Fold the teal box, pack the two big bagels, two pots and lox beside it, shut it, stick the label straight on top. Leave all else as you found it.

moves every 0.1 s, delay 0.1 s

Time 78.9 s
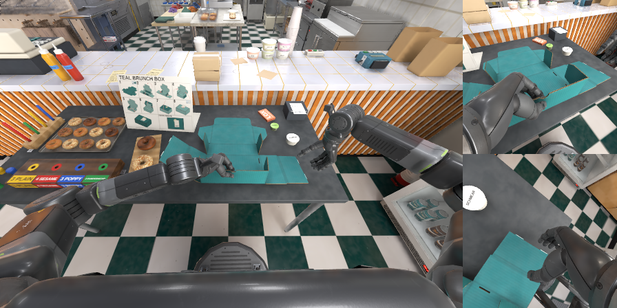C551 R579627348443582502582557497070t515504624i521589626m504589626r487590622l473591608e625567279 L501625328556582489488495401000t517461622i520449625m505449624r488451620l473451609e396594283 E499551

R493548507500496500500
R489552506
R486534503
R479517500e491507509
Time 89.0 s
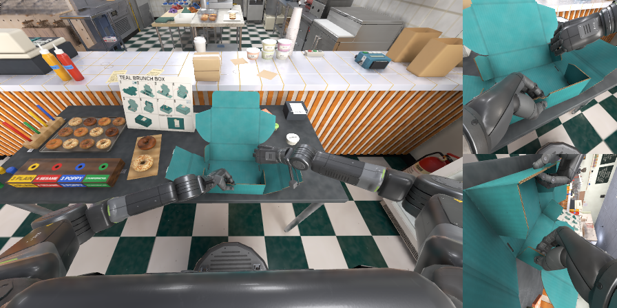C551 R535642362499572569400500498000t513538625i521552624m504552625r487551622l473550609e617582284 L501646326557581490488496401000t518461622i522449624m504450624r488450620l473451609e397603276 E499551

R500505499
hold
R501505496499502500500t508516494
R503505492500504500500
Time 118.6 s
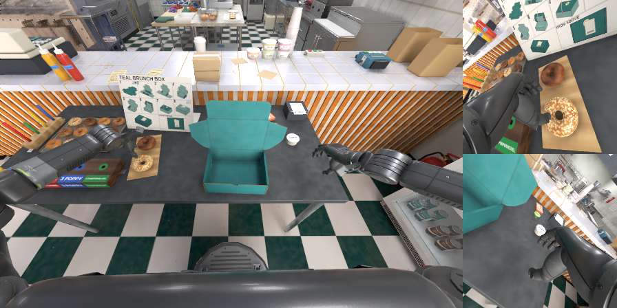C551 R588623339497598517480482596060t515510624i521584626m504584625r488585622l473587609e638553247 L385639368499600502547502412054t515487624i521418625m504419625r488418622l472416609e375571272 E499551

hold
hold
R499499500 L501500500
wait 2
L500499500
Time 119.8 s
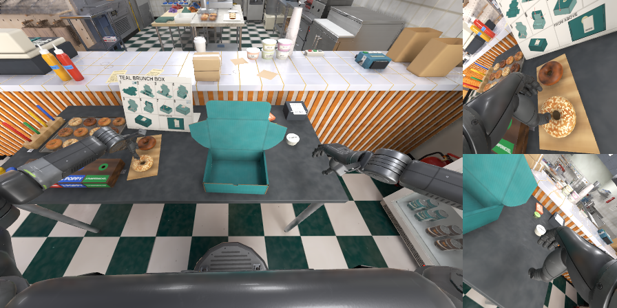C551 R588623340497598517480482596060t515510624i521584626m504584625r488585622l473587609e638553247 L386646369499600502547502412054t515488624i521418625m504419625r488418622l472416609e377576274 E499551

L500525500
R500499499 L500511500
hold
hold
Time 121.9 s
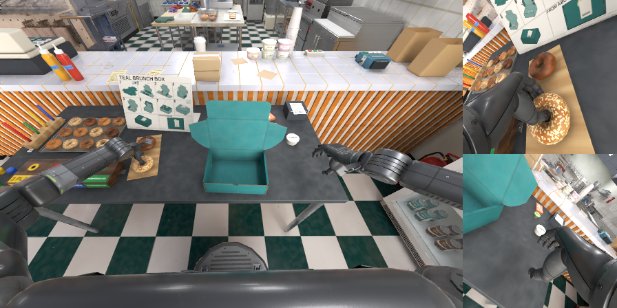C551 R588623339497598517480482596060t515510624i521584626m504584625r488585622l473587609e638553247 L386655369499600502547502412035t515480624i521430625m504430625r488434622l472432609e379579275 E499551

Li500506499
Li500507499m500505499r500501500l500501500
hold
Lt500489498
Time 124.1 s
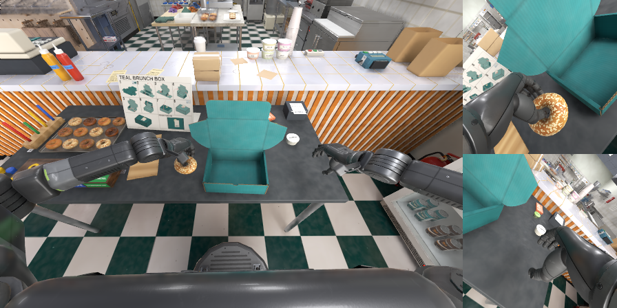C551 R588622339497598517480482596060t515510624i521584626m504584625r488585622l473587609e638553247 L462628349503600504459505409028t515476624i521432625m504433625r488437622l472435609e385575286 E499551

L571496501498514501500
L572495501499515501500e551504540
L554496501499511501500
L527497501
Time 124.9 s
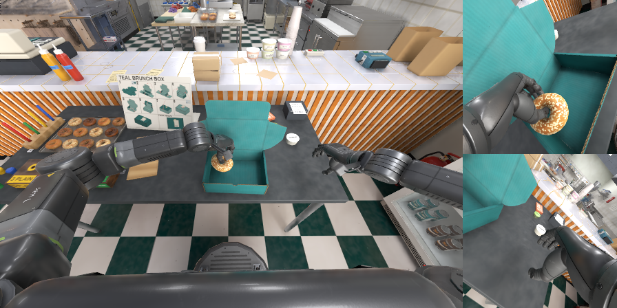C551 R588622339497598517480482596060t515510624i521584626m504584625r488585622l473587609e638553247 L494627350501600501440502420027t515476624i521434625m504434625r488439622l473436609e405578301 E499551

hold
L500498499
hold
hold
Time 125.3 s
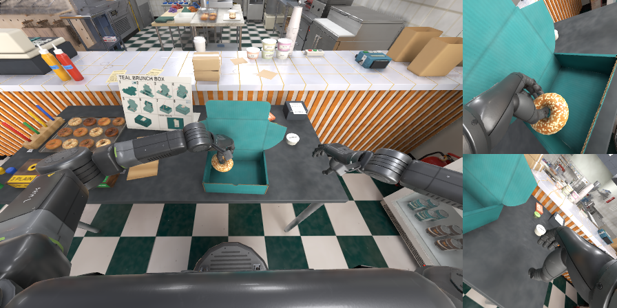C551 R588623339497598517480482596060t515510624i521584626m504584625r488585622l473587609e637553247 L494627350501600501440502420027t516476624i521434625m504434625r488439622l473436609e405578301 E499551

L498499500500498500500
L496502502500487500500
L495506504500475500500
L494508504500469500500
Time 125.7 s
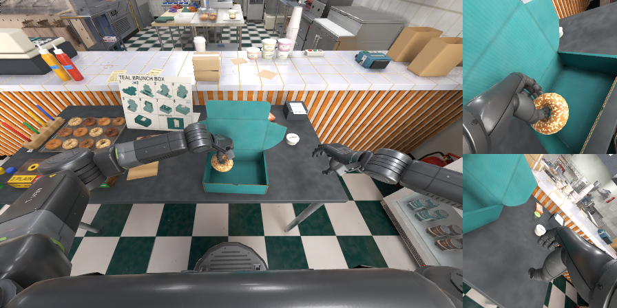C551 R588622339497598517480482596060t515510624i521584626m504584625r488585622l473587609e638553247 L493628351501600502454502411026t516475624i521434625m504434625r488439622l473436609e407580301 E499551

L492509504500468500500
L492513503500472500500
L493519502500477500500
L496529501500486501500e511514497
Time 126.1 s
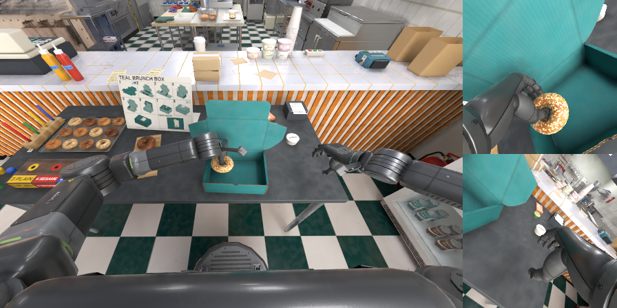C551 R588622339497598517480482596060t515510624i521584626m504584625r488585622l473587609e637553247 L491634352501600502491502400026t516475624i521434625m504434625r488439622l473436609e412587301 E499551

L498537500e508514495
L499540499e505515493
L500539498e505516492
L500531499e505512493
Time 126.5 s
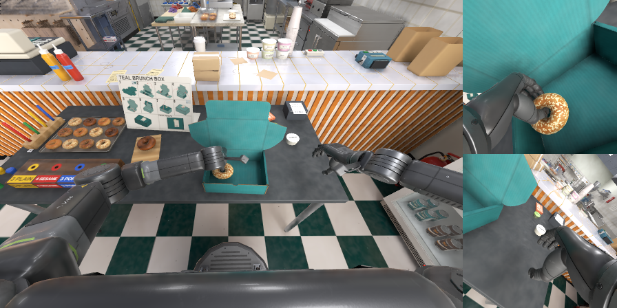C551 R588622339497598517480482596060t515510624i521584626m504584625r488585622l473587609e637553247 L490649352500600501496501400026t516475624i521434625m504434625r488439622l473436609e415593298 E499551

L499521500e503508495
L499511500
hold
Li499506499r500502499l500501500
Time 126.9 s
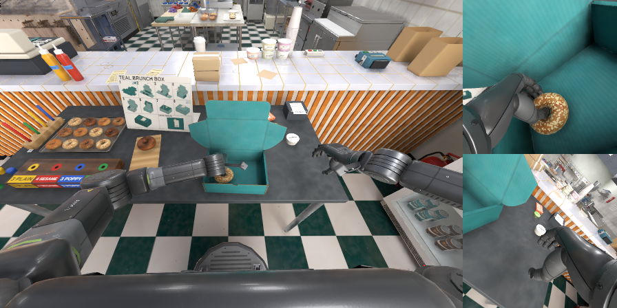C551 R588623339497598517480482596060t515510624i521584626m504584625r488585622l473587609e637553247 L490655353500600502496502400026t516475624i521434625m504434625r488439622l473436609e416595297 E499551

hold
hold
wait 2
L498500499
hold
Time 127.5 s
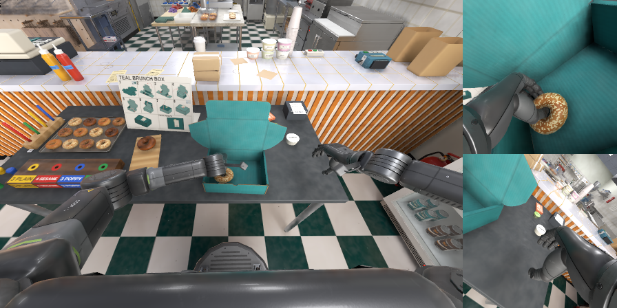C551 R588623339497598517480482596060t515510624i521584626m504584625r488585622l473587609e637553247 L490655353500600502496502400026t516475624i520434626m504434625r488439621l473437609e416595297 E499551

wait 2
Lt499494499i500503499m500503499r500501500
Lt501500500i500500501m500501500r500501500
Lt500501500i500499500m500499500r500499500l500499500
Lt500501500i500498500m500498500r500498500l500498500
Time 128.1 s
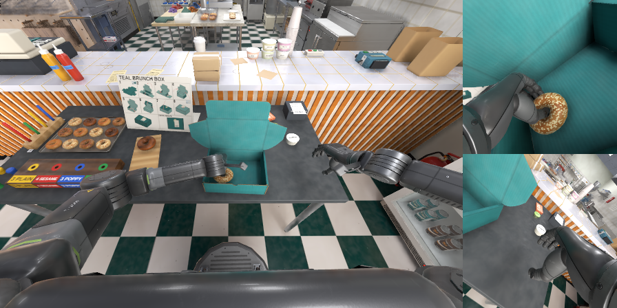C551 R588623339497598517480482596060t515510624i521584626m504584625r488585622l473587609e637553247 L490656352500600502496502400028t516476624i520432626m504433625r488439621l473437609e416596297 E499551

Lt500502500m500497500r500497500l500497500
Lt500502500i500497500m500497500r500496500l500496500
Lt499508500i500492500m500492500r500489500l500489500
Lt499507500r500489500l500487500
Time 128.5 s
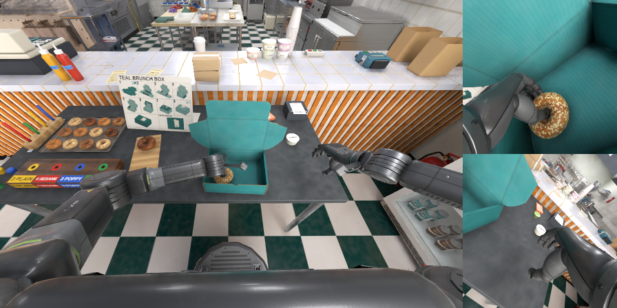C551 R588623339497598517480482596060t515510624i521584626m504584625r488585622l473587609e637553247 L490656352500600502496502400036t516480624i520428626m504429625r488434621l473431609e416596297 E499551

Lt499504500i501495499r500489500l500489500
hold
hold
hold
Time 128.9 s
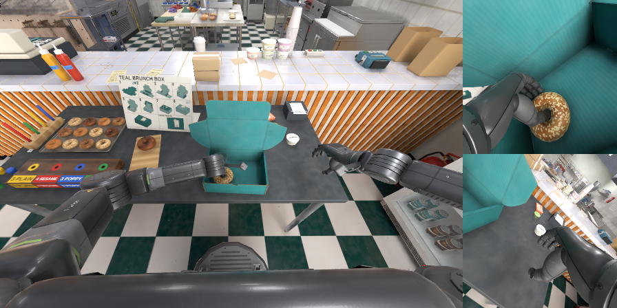C551 R588623339497598517480482596060t515510624i521584626m504584625r488585622l473587609e637553247 L490656352500600502496502400045t515484624i521423625m504424625r488423621l473421609e416596297 E499551

L499491500
L499477500
L499464500
L499458499e494483509
L500455496e494481510
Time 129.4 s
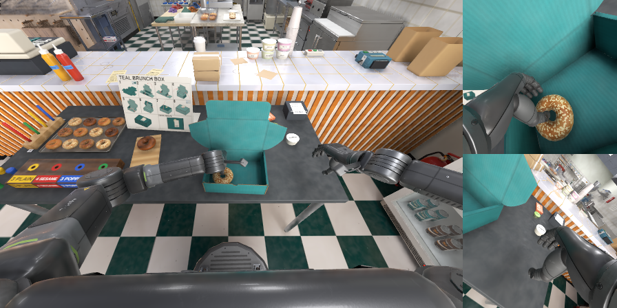C551 R588623339497598517480482596060t515510624i521584626m504584625r488585622l473587609e637553247 L490646353500600502496502400045t515484624i521423625m504424625r488423621l473421609e414591299 E499551

L500449493e494480510
L499457492e495484507
L498477495500500500500e498491504
hold
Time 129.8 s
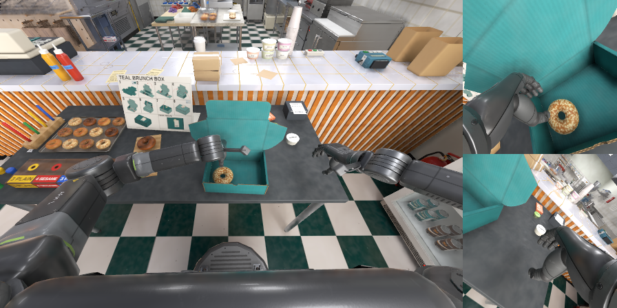C551 R588622339497598517480482596060t515510624i521584626m504584625r488585622l473587609e637553247 L490629350500600502496502400045t515484624i521423625m504424625r488423621l473421609e412585302 E499551

L499499499
hold
L495500499
L473502495502501500500
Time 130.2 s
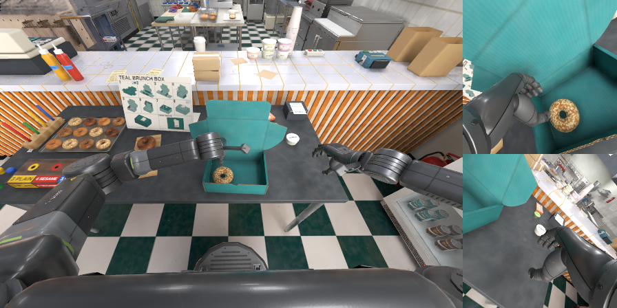C551 R588622339497598517480482596060t515510624i521584626m504584625r488585622l473587609e637553247 L490628350500600502496502400045t515484624i521423625m504424625r488423621l473421609e412585302 E499551

L448503490503502499500
L432504486504503499500e437490460
L429504485504503499500e438484455
L430505486503503500500e443480451
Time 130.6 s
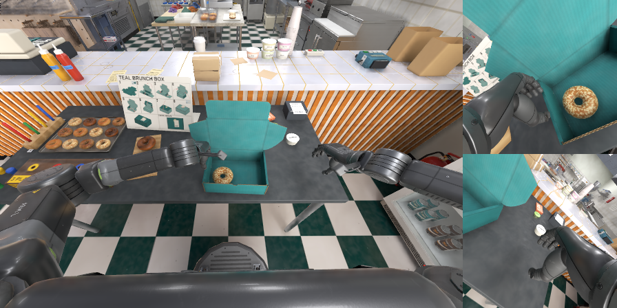C551 R588622339497598517480482596060t515510624i521584626m504584625r488585622l473587609e638553247 L467630346501600507493507401045t515484624i521423625m504424625r488423621l473421609e390582288 E499551

L431505486503503500500e449478447
L432504487503502500500e455474445
L431505487504502499500e462471444
L431505488504503499500e468468444
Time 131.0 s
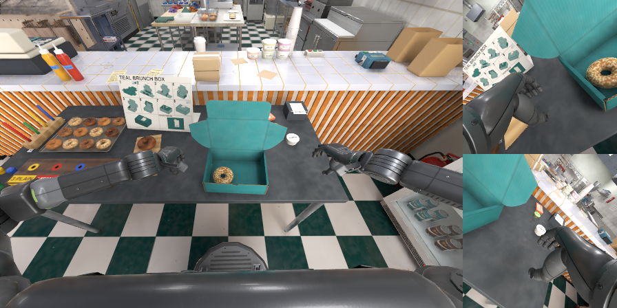C551 R588623339497598517480482596060t515510624i521584626m504584625r488585622l473587609e638553247 L439632341501599512489512401045t515484624i521423625m504424625r488423621l473421609e372572266 E499551

L431505487504503500500e475467447
L431504487503502500500
L435504488503502499500
L458503492
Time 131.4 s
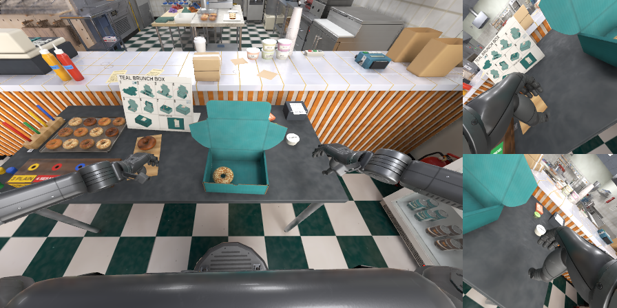C551 R588622339497598517480482596060t515510624i521584626m504584625r488585622l473587609e638553247 L412634336502599517486517402045t515484624i521423625m504424625r488423621l473421609e364559246 E499551

L484501497501501500500
hold
hold
hold
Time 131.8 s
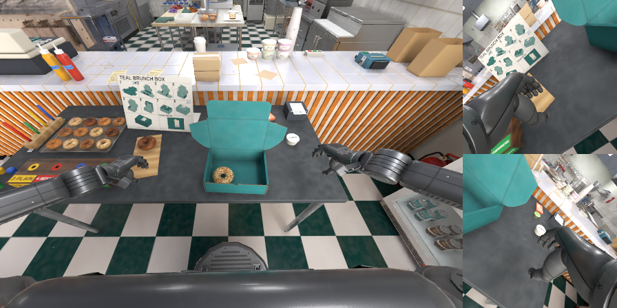C551 R588622339497598517480482596060t515510624i521584626m504584625r488585622l473587609e638553247 L408635335502598517485518403045t515484624i521423625m504424625r488423621l473421609e364557244 E499551

hold
hold
L501500501
hold
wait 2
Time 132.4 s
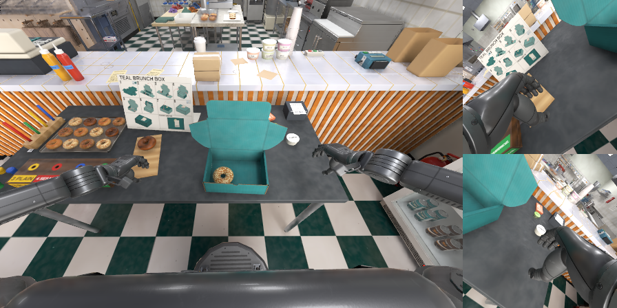C551 R588622339497598517480482596060t515510624i521584626m504584625r488585622l473587609e638553247 L408635335502598517485518403045t515484624i521423625m504424625r488423621l473421609e364557244 E499551

B501499500
B507495500
B518488499
B531480498
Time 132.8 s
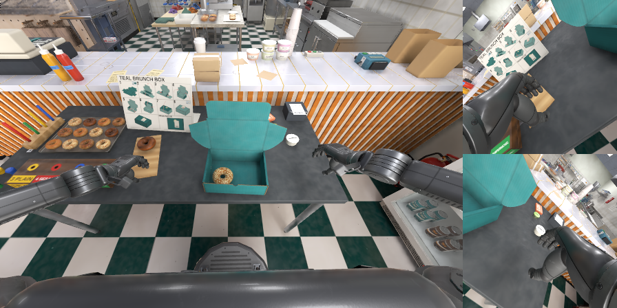C550 R589622340497598518480482596060t515509624i521584626m504584625r488585622l473587609e639553249 L409634336503598518485518403045t515484624i521423625m504424625r488423621l473421609e365557247 E499551

R503503506499501501500 B542473497
B547470497
B548469497
B544472498
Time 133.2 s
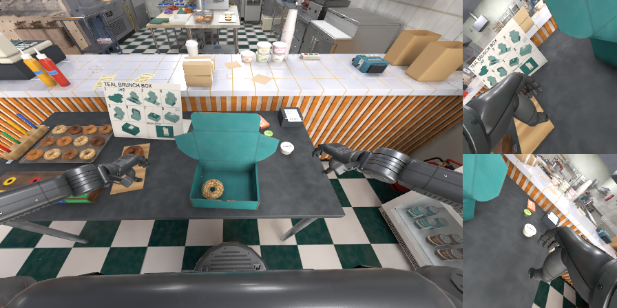C551 R588623340496599517481483597060t515510624i521584626m504584625r488585622l473587609e637554247 L408635335502599517485517403045t515484624i521423625m504424625r488423621l473421609e363558244 E499551

B536477498
B524484498
B511493499
hold
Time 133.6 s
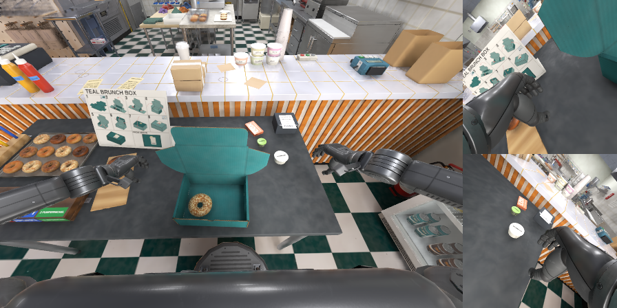C551 R587623338496599517481483597060t515510624i521584626m504584625r488585622l473587609e637553245 L408635334502599517485517403045t515484624i521423625m504424625r488423621l473421609e362557242 E499551

hold
hold
hold
hold
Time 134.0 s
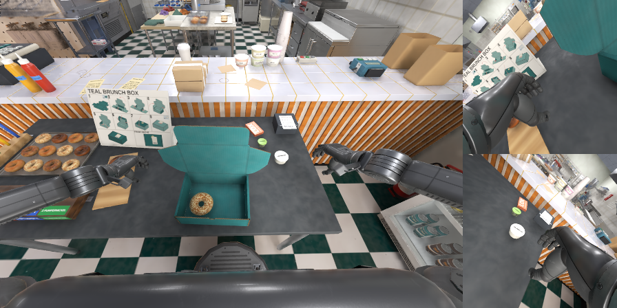C551 R588622340497598517481482597060t515510624i521584626m504584625r488585622l473587609e639553248 L409635335503598518485518403045t515484624i521423625m504424625r488423621l473421609e364557245 E499551

hold
hold
hold
hold
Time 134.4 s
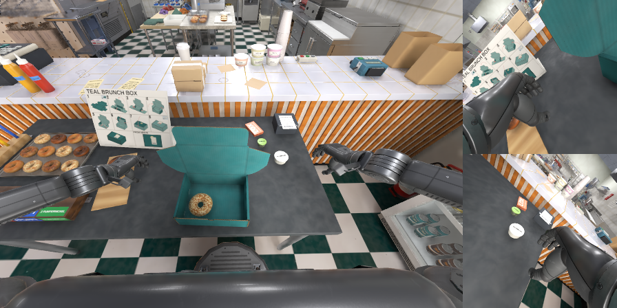C551 R588622339496598517481483597060t515510624i521584626m504584625r488585622l473587609e638553247 L408635335502598517485518403045t515484624i521423625m504424625r488423621l473421609e364557244 E499551

L474502516498487499500t500504500i500496500m500495500r500496500l500496500
L448504533496475499500
L433505543494468498500r500496500
L432505542494467498500
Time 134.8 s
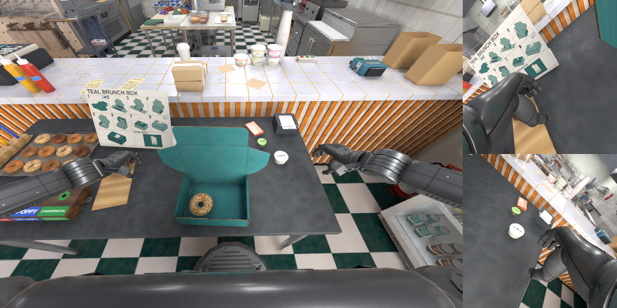C551 R588622339496598517481482597060t515510624i521584626m504584625r488585622l473587609e638553247 L392636345500599513512513402053t515487624i521420625m504419625r487419621l473417609e365560249 E499551

L433505540494467498500l500499500
L434505538495467499500
L434505538495467499500e517516542
L438505535495469499500e521514546
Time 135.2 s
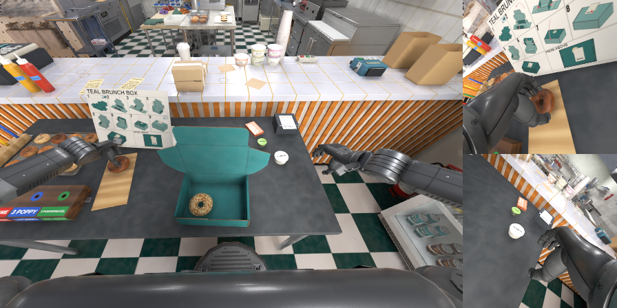C551 R588622339497598517481482597060t515510624i521584626m504584625r488585622l473587609e638553247 L365639360499600505555504416053t515488624i521419625m504419625r487418621l473416609e370567263 E499551

L460502523497480500500
L483501509499491501500
L496499501500498501500
hold
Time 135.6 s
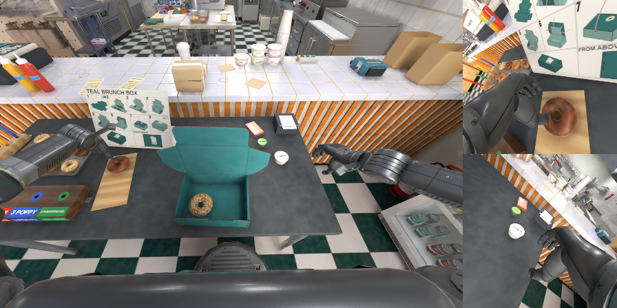C551 R588623339497598517481483597060t515510624i521584626m504584625r488585622l473587609e638553247 L355640365499600501569501427053t515488624i521419625m504419625r487418621l473416609e374569270 E499551

L500498499
L499504501
L496517504
L495527505
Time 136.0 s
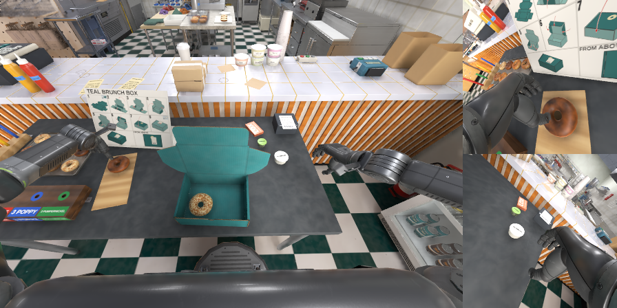C551 R588622339496598517481482597060t515510624i521584626m504584625r488585622l473587609e638553247 L354642366499600501569502427053t515488624i521419625m504419625r487418621l473416609e375571272 E499551

L497527503
L499524501
L500523499
L500518499
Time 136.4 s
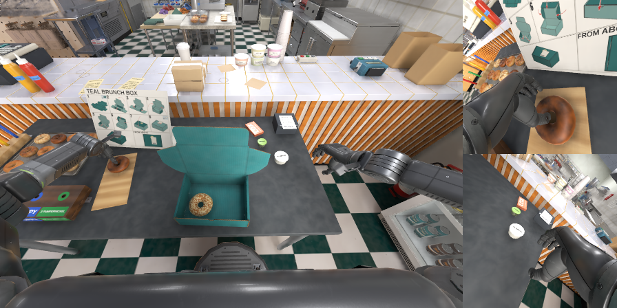C551 R588622339497598517481483597060t515510624i521584626m504584625r488585622l473587609e638553247 L353653367499600501569501427053t515488624i521419625m504419625r487418621l473416609e378576275 E499551

L500510499
hold
hold
hold
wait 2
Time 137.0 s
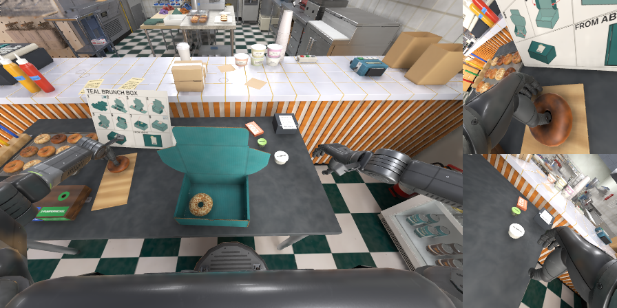C551 R588622339497598517481483597060t515510624i521584626m504584625r488585622l473587609e638553247 L353656367499600501569502427053t515488624i521419625m504419625r487418621l473416609e379577276 E499551

L499498499
hold
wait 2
Lt500495500i500505500m500505500r500505500l500504500
hold
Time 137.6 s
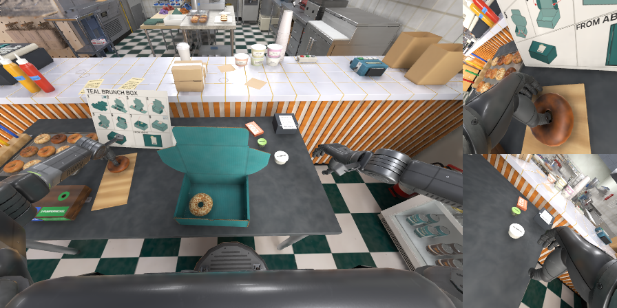C551 R588622339496598517481483597060t515510624i521584626m504584625r488585622l473587609e638553247 L353655367499600501569502427052t515487624i521420625m504420625r488419621l473417609e379577276 E499551

Lt500495500m500505500r500505500l500504500
Lt500496500i500504500m500505500r500505500l500504500
Lt500496500i500504500m500505500r500505500l500504500
Lt500496500i500504500m500505500r500505500l500504500
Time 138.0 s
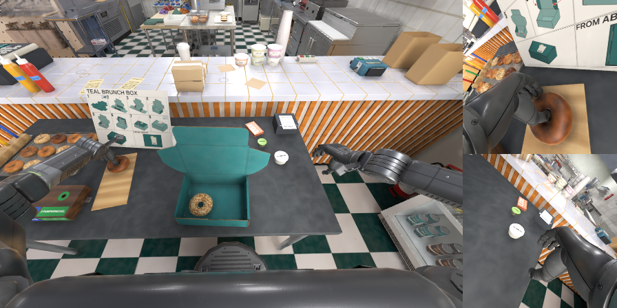C551 R588622339496598517481483597060t515510624i521584626m504584625r488585622l473587609e638553247 L353655367499600501569502427040t515482624i521426625m504427625r488426621l473423609e379577276 E499551

Lt500496500i500504500m500505500r500505500l500504500
Lt500496500i500504500m500505500r500505500l500504500
Lt500501500i500504500m500505500r500505500l500504500
Lt500497499i499500500m500500499l500506500
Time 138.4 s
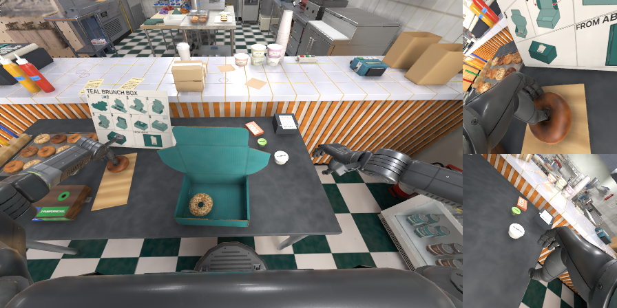C551 R588622339496598517481483597060t515510624i521584626m504584625r488585622l473587609e638553247 L353655367499600501569502427034t515480625i521430625m504431626r488432621l473427609e379577276 E499551

Lt500491498i500501499m500500499
Lt501486497i500502499m501500499
Lt501489498i500504499m501503499
Lt500494499r500501500l500501500
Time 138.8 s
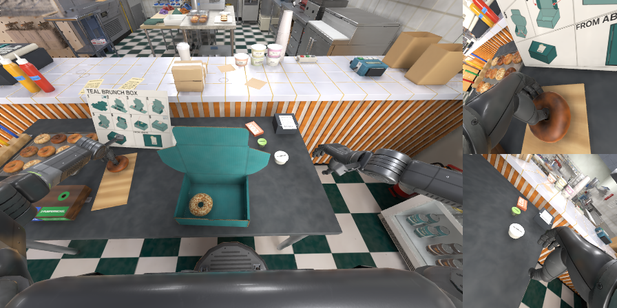C551 R588622339497598517481483597060t515510624i521584626m504584625r488585622l473587609e638553247 L353656367499600501569502427032t515476624i521429625m504430625r488434621l473432609e379577276 E499551

hold
Lm500504499
Lt500493499
R498500502t500498500i500502499m500502500r500502500l500502500
R484506520499502500500t500492501i500507500m500508501r500508500l500504500
R468512542498505500500t500493500
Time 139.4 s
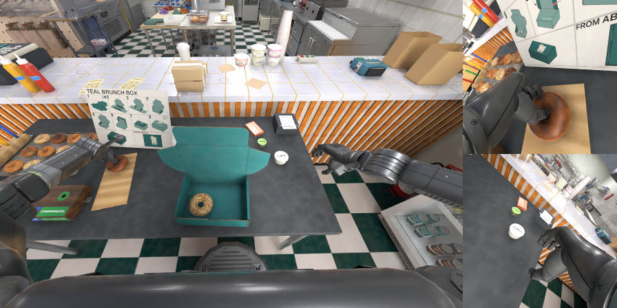C551 R586623342497599517482483597065t515507624i521587625m504587625r488587622l473589609e637556250 L353655367499600501569502427031t515476624i521430625m504431625r488435621l473433609e379577276 E499551

R456516557497506500500t500495500m500505500l500502500
R454516560496506499500l500503499
R454516560496506499500e456540567
R454516559497506499500e450531564
